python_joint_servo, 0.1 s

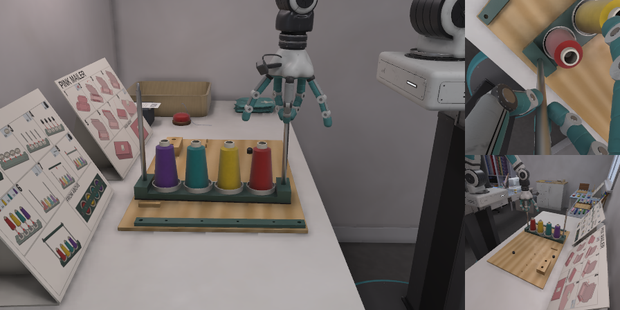R joints -17 12 133 -2 34 117, 429 109 213, 3 -1 -100, -14 -99 1, 10, tips 0 -13 147, 89 -29 145, 7 10 147, -8 11 146, -89 -29 145. Torso joints 729. Base. Camera 562 1058 471, -1 -94 -35, -100 1 1
arm.servo_j([-0.297, 0.212, 2.313, -0.035, 0.595, 2.040])
arm.gripper.move(0.010)
arm.move_thumb(0.000, -0.013, 0.147)
arm.move_index(0.089, -0.029, 0.145)
arm.move_middle(0.007, 0.010, 0.147)
arm.move_ring(-0.008, 0.011, 0.146)
arm.move_little(-0.089, -0.029, 0.145)
torso.move(0.729)
base.move(0.000, 0.000, 0.000)

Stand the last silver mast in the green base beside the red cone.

arm.servo_j([-0.297, 0.206, 2.313, -0.036, 0.601, 2.045])
arm.gripper.move(0.021)
arm.move_thumb(0.000, -0.019, 0.146)
arm.move_index(0.096, -0.031, 0.141)
arm.move_middle(0.011, 0.015, 0.147)
arm.move_ring(-0.012, 0.016, 0.146)
arm.move_little(-0.096, -0.031, 0.141)
